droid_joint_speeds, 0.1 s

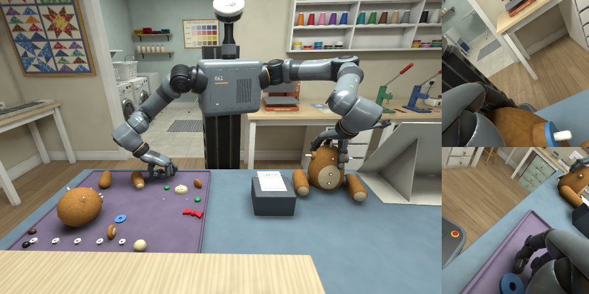R joints -30 44 21 131 87 -91 -68, 310 -344 4, 0 0 -100, 17 99 0, 18, tips 17 22 107, 26 70 109, 6 44 75, -13 40 66. L joints 82 60 -83 90 121 -108 -134, 507 245 111, -1 4 -100, 100 -3 -1, 95, tips 10 9 122, 28 -100 125, 6 -105 125, -17 -99 121. Torso joints 625. Base. Camera 1068 -289 469, -88 21 -42, 24 97 -2

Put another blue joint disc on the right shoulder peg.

[-0.01, -0.01, -0.02, 0.00, -0.02, 0.01, -0.01, 0.85, 0.001, 0.018, 0.000, 0.004, -0.012, 0.000, 0.000, 0.000, 0.000, 0.000, 0.000, 0.000, 0.00, 0.00, 0.00, 0.00, 0.00, 0.00, 0.00, 0.17, 0.000, 0.000, 0.000, 0.000, 0.000, 0.000, 0.000, 0.000, 0.000, 0.000, 0.000, 0.000, 0.001, 0.000, 0.000, 0.00]
